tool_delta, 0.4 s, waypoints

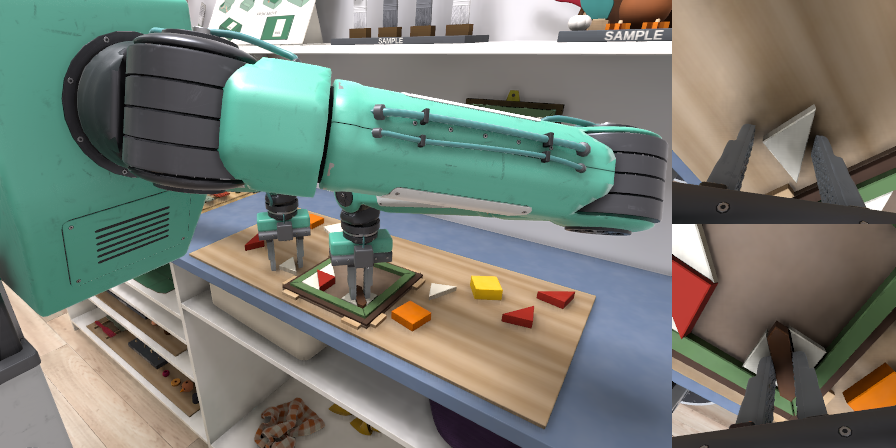R 36 446 676, 0 100 0, 99 0 12, 16. L -122 462 821, 0 100 0, 98 0 19, 50. Base. Camera 484, -1 41 91, 100 2 0

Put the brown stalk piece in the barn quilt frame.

R500501501500500500515 L500500501500500500476 B500500500
